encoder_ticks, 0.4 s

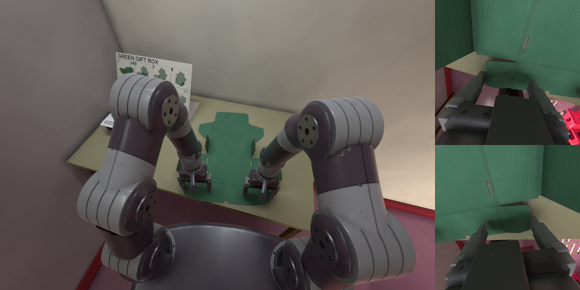R joints -13 8 39 116 6 23 7, 304 -124 35, -10 2 -99, -1 -100 -2, 94. L joints -13 18 24 124 8 20 5, 306 120 34, -12 -2 -99, 1 -100 2, 94. Torso joints 642. Base. Head 6 53. Camera 15 7 710, 60 6 -80, 10 -100 0
1903,2137,2490,3370,2122,2306,2127,94,1899,2255,2319,3464,2144,2276,2110,94,642,0,0,2048,2112,2649

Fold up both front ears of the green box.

1876,2102,2461,3376,2172,2361,2102,94,1870,2215,2292,3466,2188,2337,2092,94,641,0,0,2048,2112,2649
